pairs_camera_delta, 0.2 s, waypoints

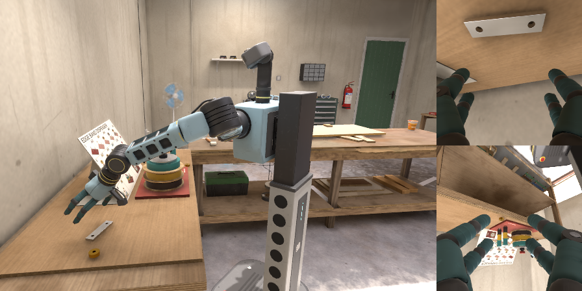R 121 -125 1625, -47 84 -28, 73 18 -66, 46, tips 19 -31 131, 19 31 131, -19 30 131, -19 -31 131. L -409 191 820, -61 69 38, -31 23 -92, 99, tips 19 57 131, 19 -58 132, -19 -58 131, -19 58 131. Base. Camera 1322, 2 -97 -26

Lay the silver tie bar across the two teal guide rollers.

R: position x=+0 y=+0 z=+0 rotation rx=+0.1 ry=+0.7 rz=+0.2 grip=+1 thumb thumb_x=-1 thumb_y=+0 thumb_z=+0 index index_x=+0 index_y=+1 index_z=+0 middle middle_x=+0 middle_y=+0 middle_z=+0 ring ring_x=+0 ring_y=+0 ring_z=+0 | L: position x=+16 y=+21 z=+2 rotation rx=-10.2 ry=+37.6 rz=-4.1 grip=-32 thumb thumb_x=+0 thumb_y=-17 thumb_z=-8 index index_x=+0 index_y=+17 index_z=-5 middle middle_x=+0 middle_y=+17 middle_z=-7 ring ring_x=+0 ring_y=-17 ring_z=-6 | base forward=+0 left=+0 turn_left=+0.0
